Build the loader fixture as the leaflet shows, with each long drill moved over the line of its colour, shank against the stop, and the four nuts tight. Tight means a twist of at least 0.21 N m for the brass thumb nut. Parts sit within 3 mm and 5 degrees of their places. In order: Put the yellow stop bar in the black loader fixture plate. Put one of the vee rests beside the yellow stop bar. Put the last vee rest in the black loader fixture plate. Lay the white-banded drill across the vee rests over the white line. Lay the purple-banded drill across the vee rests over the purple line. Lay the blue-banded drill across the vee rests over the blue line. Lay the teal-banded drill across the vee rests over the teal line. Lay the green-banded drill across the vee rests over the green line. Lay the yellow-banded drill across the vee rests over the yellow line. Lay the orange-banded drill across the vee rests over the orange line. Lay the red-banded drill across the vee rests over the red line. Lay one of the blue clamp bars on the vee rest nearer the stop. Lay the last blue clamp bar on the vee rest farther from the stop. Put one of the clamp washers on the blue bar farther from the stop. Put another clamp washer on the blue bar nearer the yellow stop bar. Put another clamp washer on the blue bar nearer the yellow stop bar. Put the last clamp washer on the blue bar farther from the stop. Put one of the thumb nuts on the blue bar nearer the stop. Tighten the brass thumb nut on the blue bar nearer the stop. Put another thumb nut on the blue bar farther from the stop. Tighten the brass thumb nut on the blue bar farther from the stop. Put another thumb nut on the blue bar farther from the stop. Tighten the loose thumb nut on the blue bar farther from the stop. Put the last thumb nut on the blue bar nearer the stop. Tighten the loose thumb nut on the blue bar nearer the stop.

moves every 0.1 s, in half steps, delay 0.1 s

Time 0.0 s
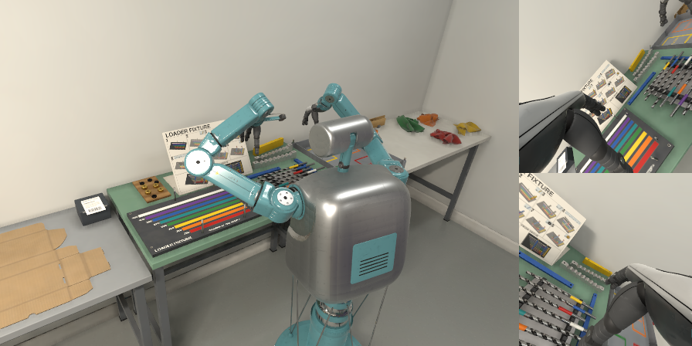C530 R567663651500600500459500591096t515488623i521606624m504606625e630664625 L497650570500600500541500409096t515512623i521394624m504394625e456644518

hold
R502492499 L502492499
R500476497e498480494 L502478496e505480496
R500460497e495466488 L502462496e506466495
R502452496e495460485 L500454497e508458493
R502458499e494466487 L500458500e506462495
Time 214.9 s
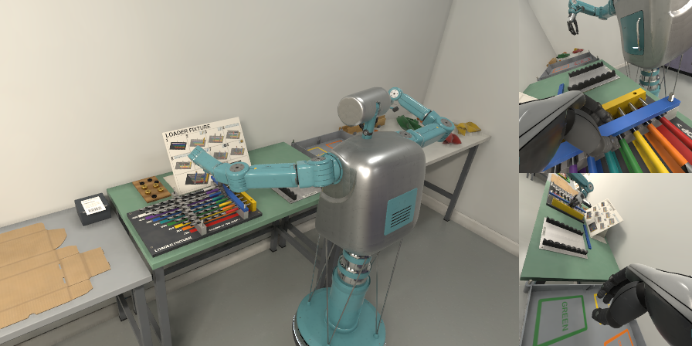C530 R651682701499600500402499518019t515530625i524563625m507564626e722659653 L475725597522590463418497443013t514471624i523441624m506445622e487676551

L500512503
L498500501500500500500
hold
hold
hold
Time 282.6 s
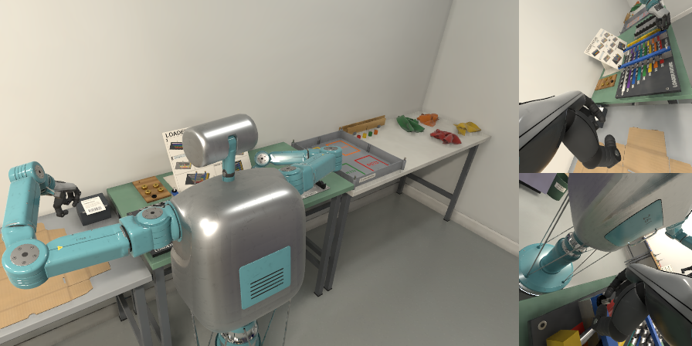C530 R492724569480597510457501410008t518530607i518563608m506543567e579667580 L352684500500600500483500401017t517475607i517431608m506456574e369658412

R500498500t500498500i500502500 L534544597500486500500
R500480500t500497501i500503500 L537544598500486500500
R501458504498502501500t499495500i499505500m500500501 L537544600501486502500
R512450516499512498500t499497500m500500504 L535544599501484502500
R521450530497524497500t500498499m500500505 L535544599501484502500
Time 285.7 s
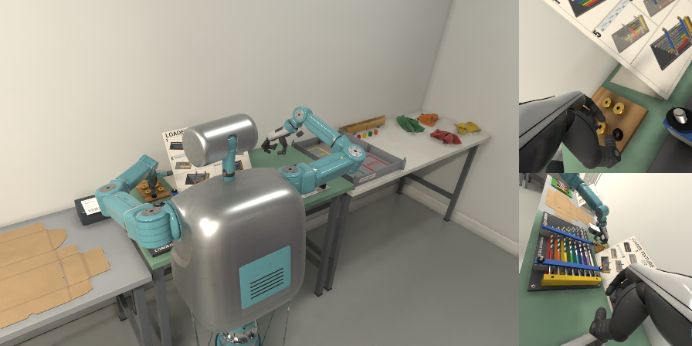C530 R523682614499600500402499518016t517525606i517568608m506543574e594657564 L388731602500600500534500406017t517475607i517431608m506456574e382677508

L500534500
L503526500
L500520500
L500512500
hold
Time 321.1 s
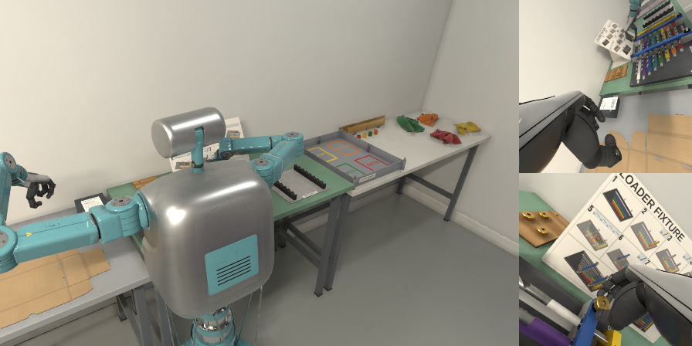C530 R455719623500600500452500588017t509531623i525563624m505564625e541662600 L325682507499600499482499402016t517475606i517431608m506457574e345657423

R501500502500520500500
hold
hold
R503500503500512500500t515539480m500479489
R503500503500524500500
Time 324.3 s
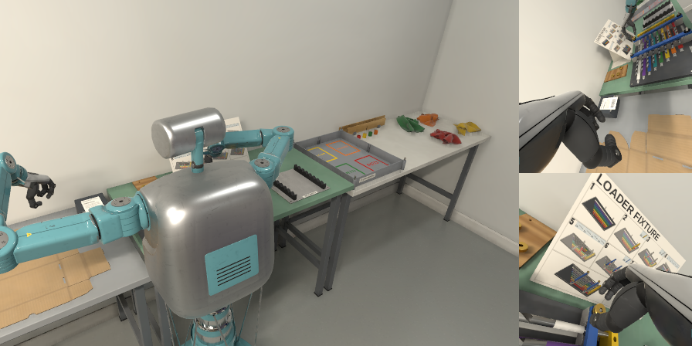C530 R450709618500600500473500596036t515521625i524572625m506572625e530658605 L325682507499600499482499402016t517475606i517431608m506457574e345658423

R437500443498462501500
R433500453498462501500e448494508
R426502463500462500500e447492509
R414500480500462500500
R404502496500464500500
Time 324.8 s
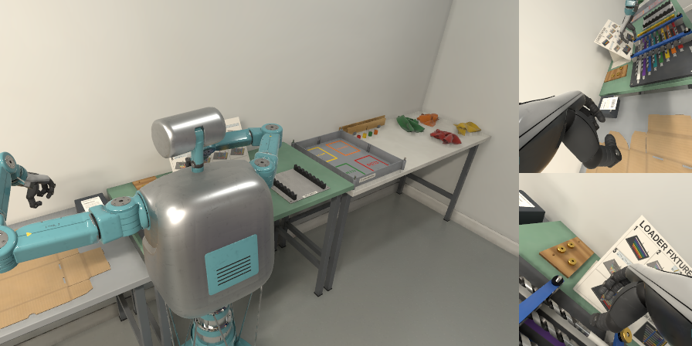C530 R433708605500600500442500581036t515521625i524572625m506572625e517657607 L325682506499600499482499402016t517475606i517431608m506457574e345657423

R400500515500468500500
R401500533498472501500
R400498544500474503500e429500495
R400500547501474502500t500501500i499499501m500499500
R399506545501474502500
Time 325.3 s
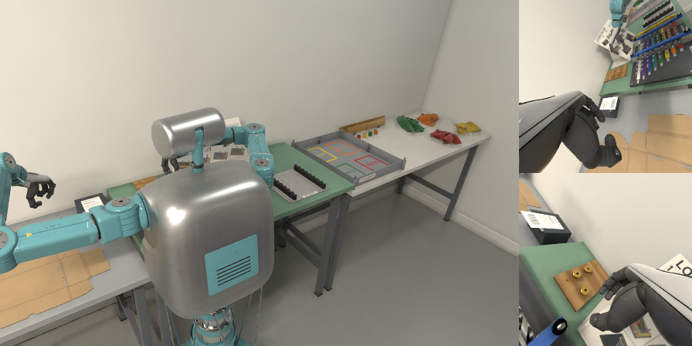C530 R407709609501600500421501562036t515521625i524572625m506572625e499658608 L325682507499600499482499402016t517475606i517431608m506457574e345658423

R401516541500474503500
R408534532501474502500
R419550522501474502500
R434556512501478502500
R451554505501482502500
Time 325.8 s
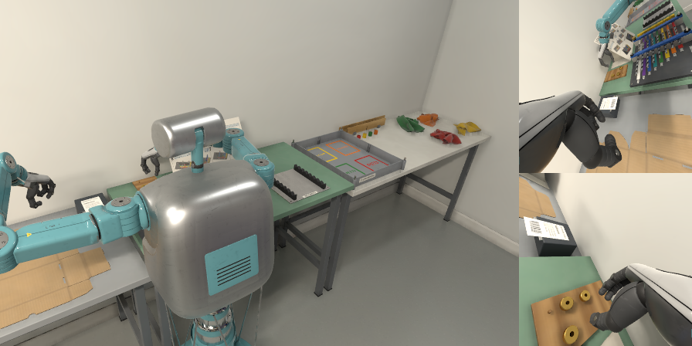C530 R383715618501600500409501541034t515522625i523571626m506571625e477664602 L325682507499600499482499402016t517475606i517431608m506457574e345658423

R466544500501488502500
R479530500501492502500
R490516501
hold
hold
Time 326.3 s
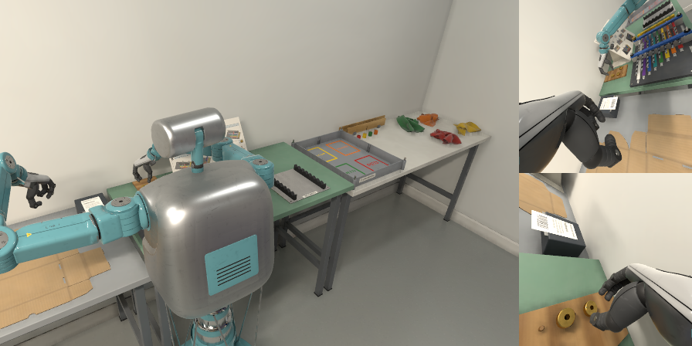C530 R374724618501600500405500531034t515522625i523571626m506571625e467670597 L325682507499600499482499402016t517475606i517431608m506457574e345658423

hold
R498514501
R497528500498498501500
R497536497
R499534498
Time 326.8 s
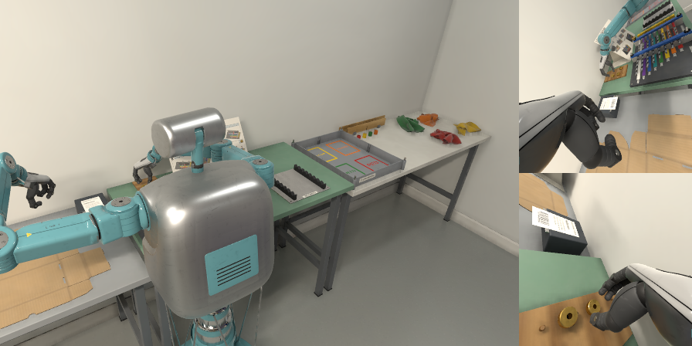C530 R374728619500600500405500530034t515522625i523571626m506571625e467672596 L325682507499600499482499402016t517475606i517431608m506457574e345658423

R500528500e495508494
R498518501
R500508500
R500506500
hold
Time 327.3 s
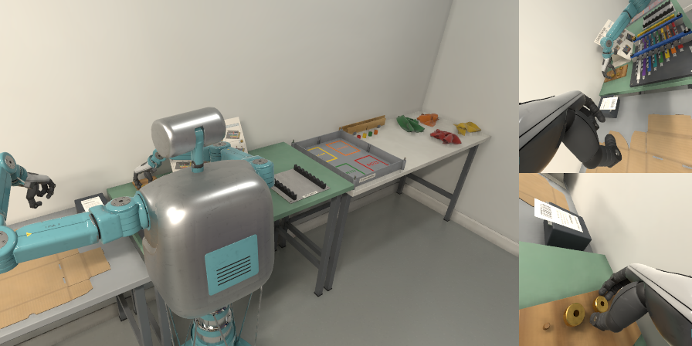C530 R374734618500600500405500530034t515522625i523571626m506571625e466674595 L325682506499600499482499402016t517475606i517431608m506457574e345657423

Rt500503500i500495500m500497500
Rt500505500i500493500m500495500
Rt500505500i500493499
Rt500505500i500493499m500499500
Rt500501500i500498500m500499500
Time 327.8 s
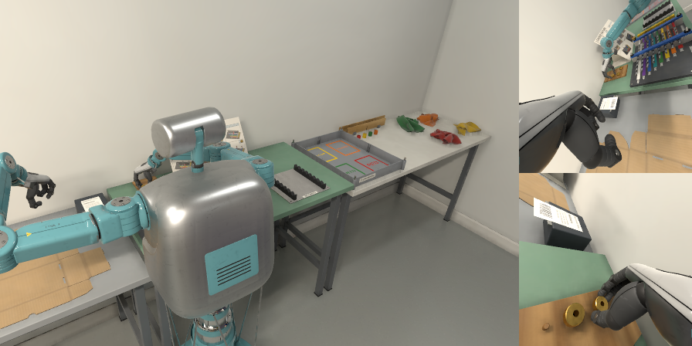C530 R373734619500600500405500530026t515526625i524565626m506568625e466675595 L325682507499600499482499402016t517475606i517431608m506457574e345657423

Rt500505498i500497499m500497499
Rt501509497i499496498m500495498
Ri499495498
Ri499494499
hold
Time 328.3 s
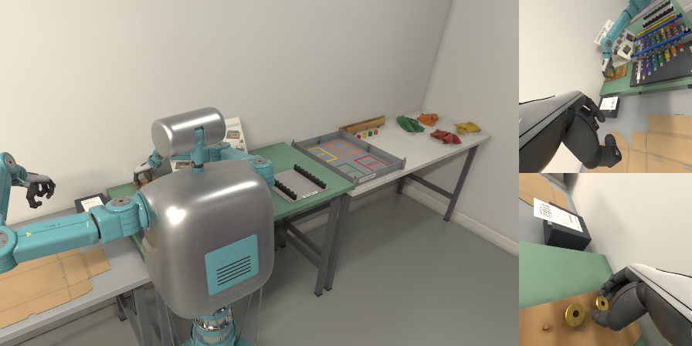C530 R373734619500600500405500530023t515528624i524565625m507567625e466675595 L325682506499600499482499402016t517475606i517431608m506457574e345657423

hold
R506478498
R515454493500496500500
R528426484500492500500
R546414474500488500500
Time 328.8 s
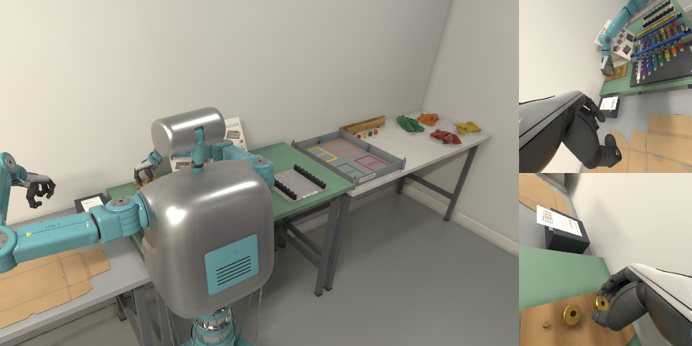C530 R376728617500600500404500528022t515528624i524565626m507566624e468672597 L325682507500600499482499402016t517475606i517431608m506457574e345657423

R561412466500484500500e574450539
R572422458500480500500
R584446451499476498500
R593468446499474498500
R596486443499472498500
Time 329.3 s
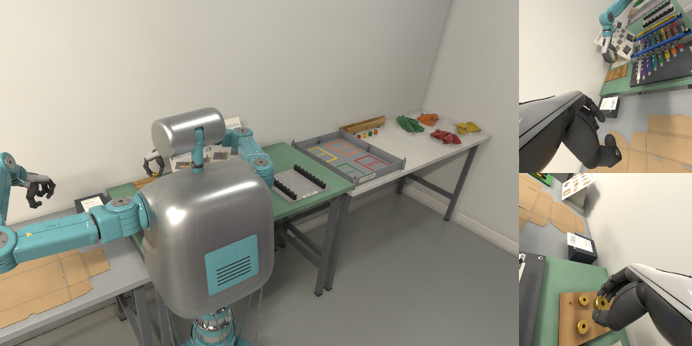C530 R393709607499600501401499512022t515528624i524565626m507566624e488662606 L325682506500600499482499402016t517475606i517431608m506457574e345658423

R593496446499474498500e586496510
R580506455497478497500
R562514465497482497500t502508499i499493498m500499500
R534520478499488498500
R515524490
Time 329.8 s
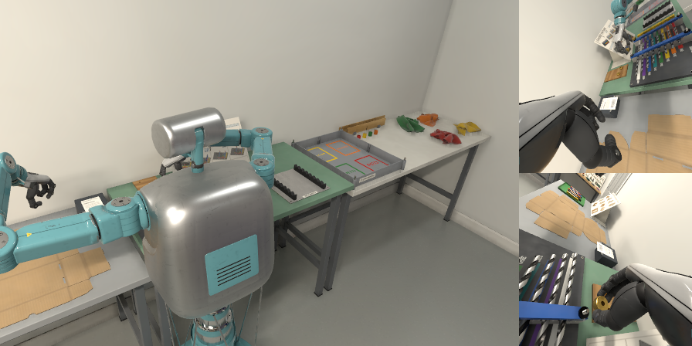C530 R414710596500600501400500493022t515528624i524564626m507566624e508662608 L325682506500600499482499402016t517475606i517431608m506457574e345658423

R503516497
R500506500
hold
hold
R500508500
R498516501
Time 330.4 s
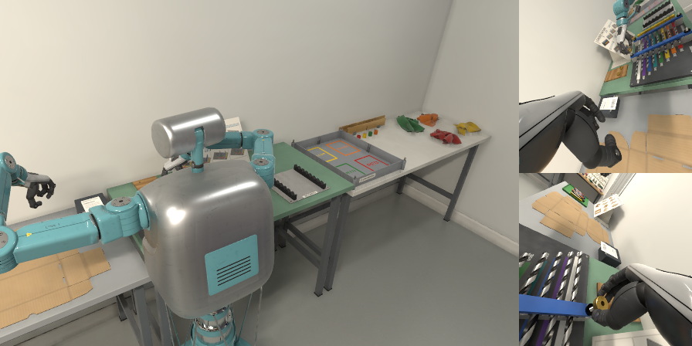C530 R414713595500600501400500492022t515528624i524564626m507566624e510664608 L325682507499600499482499402016t517475606i517431608m506457574e345658423

R498518501
R500514500
R500512500
R500512500
R500510500
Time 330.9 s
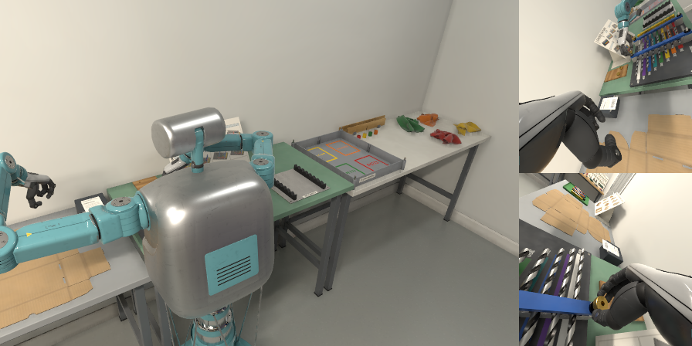C530 R414717595500600500400500492022t515528624i524564626m507566624e510666608 L325682507499600499482499402016t517475606i517431608m506457574e345658423

R500504500
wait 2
Rt501504499i499497499
Rt499500500i500500501m500499500
Rt500499500i500501500m500501500
Rt500498500i500502500m500502500
Rt500498500i500502499m500503500
Rt500497500i500503500m500504500
Rm500502500
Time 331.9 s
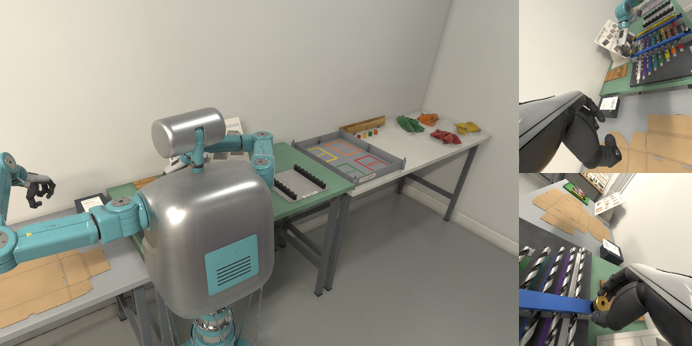C530 R414718595500600500400500492026t515526624i524566626m507567624e510667608 L325682507499600499482499402016t517475606i517431608m506457574e345658423

Ri500503500
R499500493t501500500m500499501
R496500480498500501500i500501500m500500501
R506502474497498500500
R529502478
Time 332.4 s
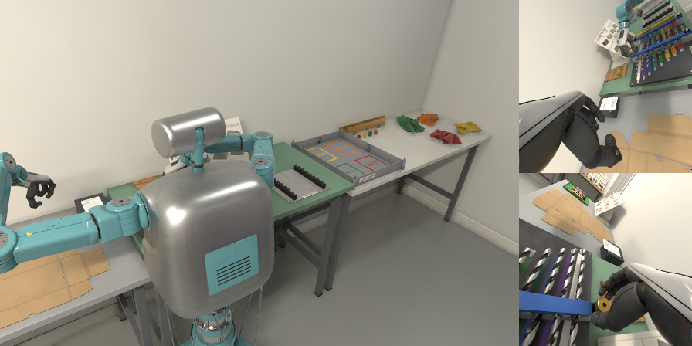C530 R414718593500600500400500492030t515524624i524570626m507569625e509667608 L325682507499600499482499402016t517475606i517431608m506457574e345658423

R533500511500496500500
R516500558500494500500
R483502573m499493498e486494502
R453504546502496499500i499498499m498488497
R450502491502496499500i498492499m499495499
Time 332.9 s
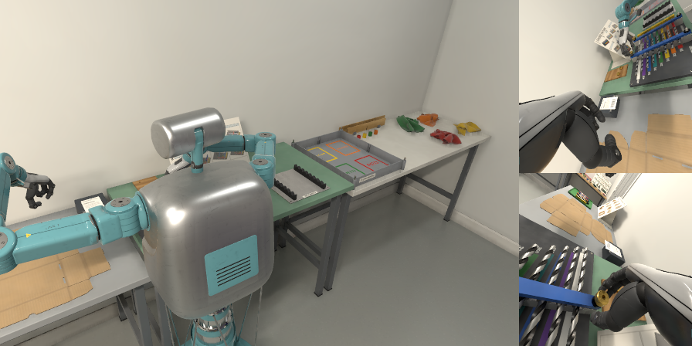C530 R416718598500600499401500488035t515524624i526576627m507572626e512667608 L325682506500600499482499402016t517475606i517431608m506457574e345658423

R476500433500496500500i499498499m500499500
R518500429500496500500m500502501
R554500456498494501500t509507500
R551500516500496500500t506508499
R520500570500494500500t501502500
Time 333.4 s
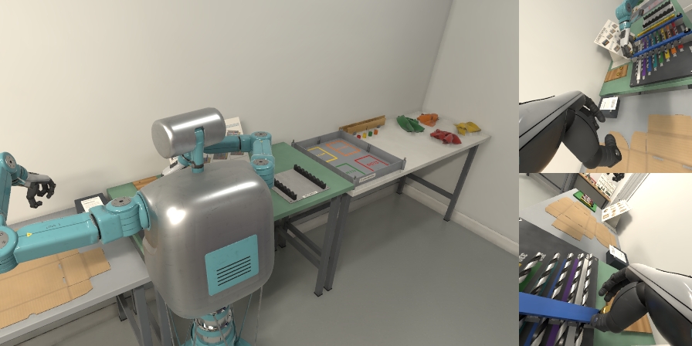C530 R416718590500600500401500483032t514522625i523569625m506569626e510667608 L325682506499600499482499402016t517475606i517431608m506457574e345658423

R479502576e480496501
R450504543502496499500m499489497
R453502485500496500500i499493500m500496499
R481500432500496500500i500498500
R523500432500496500500m500501500
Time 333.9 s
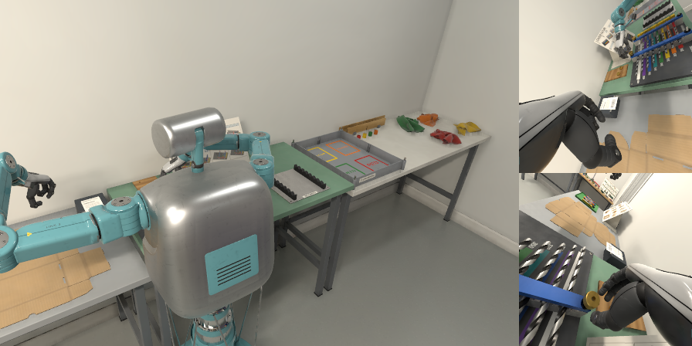C530 R411718598500600499402500478030t515524625i523570625m506569625e505667608 L325682507499600499482499402016t517475606i517431608m506457574e345658423

R555500460498494501500
R551500519500496500500t506508499
R515502569499496498500t501502499e517500498
R475502575502496499500e472498501
R445504540502496499500t499499500i500499500m498489498e440496501
